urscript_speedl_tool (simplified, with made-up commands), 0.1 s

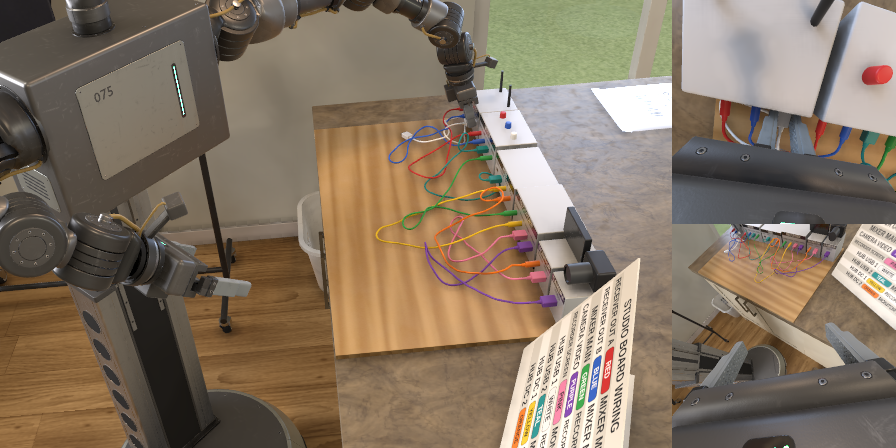R -211 669 764, 51 66 55, 73 0 -68, 110. L 293 962 1640, 24 97 2, 7 0 -100, 17. Base. Camera 1028, -4 62 79, 100 6 0

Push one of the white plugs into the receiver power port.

right: speedl(in_tool([0.000, 0.000, 0.000, 0.00, 0.00, 0.00]), a=5)
right: rq_move(0)
left: speedl(in_tool([0.000, 0.000, 0.000, 0.00, 0.00, 0.00]), a=5)
left: rq_move(238)
set_base([0.000, 0.000, 0.00])
